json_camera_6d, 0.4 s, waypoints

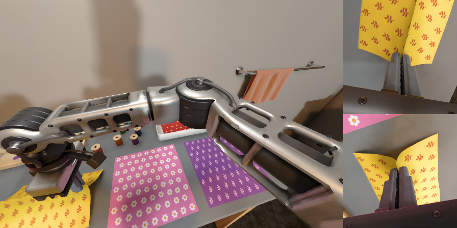R -254 195 311, -12 81 57, 22 59 -78, 2. L -458 221 276, 12 78 62, 21 59 -78, 2. Base. Camera 424, 0 -80 -60
{"right": {"position": [-0.254, 0.195, 0.311], "rotation": [0.970, -0.034, 0.242, 0.216, 0.585, -0.782], "gripper": 0.002}, "left": {"position": [-0.458, 0.221, 0.276], "rotation": [0.970, -0.223, 0.095, 0.212, 0.588, -0.781], "gripper": 0.002}, "base": [0.000, 0.000, 0.000]}

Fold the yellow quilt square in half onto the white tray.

{"right": {"position": [-0.244, 0.149, 0.289], "rotation": [0.970, -0.031, 0.242, 0.214, 0.589, -0.780], "gripper": 0.001}, "left": {"position": [-0.448, 0.183, 0.260], "rotation": [0.970, -0.225, 0.092, 0.211, 0.591, -0.779], "gripper": 0.004}, "base": [0.000, 0.000, 0.001]}
